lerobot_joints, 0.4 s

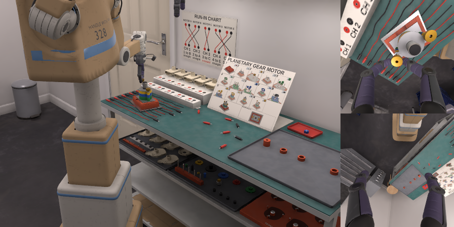R joints 154 -8 -141 68 -74 79 55, 385 -140 638, 0 0 -100, 0 100 0, 126, tips 0 -74 146, 0 74 147. L joints -1 13 75 89 19 -102 -2, 74 640 140, 0 1 -100, 2 -100 -1, 21, tips 0 18 146, 0 -19 146. Torso joints 711. Base. Camera 529 -1328 809, -14 91 -40, 99 14 -1
{"right_j1.pos": 153.7, "right_j2.pos": -7.8, "right_j3.pos": -141.2, "right_j4.pos": 67.7, "right_j5.pos": -73.9, "right_j6.pos": 78.9, "right_j7.pos": 54.6, "right_grip.pos": 100, "right_thumb_x.pos": 0.0, "right_thumb_y.pos": -74.4, "right_thumb_z.pos": 146.1, "right_index_x.pos": 0.0, "right_index_y.pos": 73.6, "right_index_z.pos": 146.7, "left_j1.pos": -0.6, "left_j2.pos": 13.4, "left_j3.pos": 74.9, "left_j4.pos": 89.4, "left_j5.pos": 18.8, "left_j6.pos": -102.4, "left_j7.pos": -2.3, "left_grip.pos": 17, "left_thumb_x.pos": 0.0, "left_thumb_y.pos": 18.3, "left_thumb_z.pos": 145.7, "left_index_x.pos": 0.0, "left_index_y.pos": -19.1, "left_index_z.pos": 146.2, "t1.pos": 710.6, "forward.pos": 0.0, "left.pos": 0.0, "turn_left.pos": 0.0}

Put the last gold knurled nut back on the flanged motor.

{"right_j1.pos": 153.7, "right_j2.pos": -7.9, "right_j3.pos": -141.2, "right_j4.pos": 67.6, "right_j5.pos": -73.9, "right_j6.pos": 79.0, "right_j7.pos": 54.6, "right_grip.pos": 100, "right_thumb_x.pos": 0.0, "right_thumb_y.pos": -74.4, "right_thumb_z.pos": 146.1, "right_index_x.pos": 0.0, "right_index_y.pos": 73.6, "right_index_z.pos": 146.8, "left_j1.pos": 0.8, "left_j2.pos": 12.9, "left_j3.pos": 75.9, "left_j4.pos": 85.4, "left_j5.pos": 18.4, "left_j6.pos": -98.0, "left_j7.pos": -3.2, "left_grip.pos": 5, "left_thumb_x.pos": 0.0, "left_thumb_y.pos": 11.3, "left_thumb_z.pos": 143.7, "left_index_x.pos": 0.0, "left_index_y.pos": -10.1, "left_index_z.pos": 143.2, "t1.pos": 710.6, "forward.pos": -0.2, "left.pos": 0.1, "turn_left.pos": 0.0}
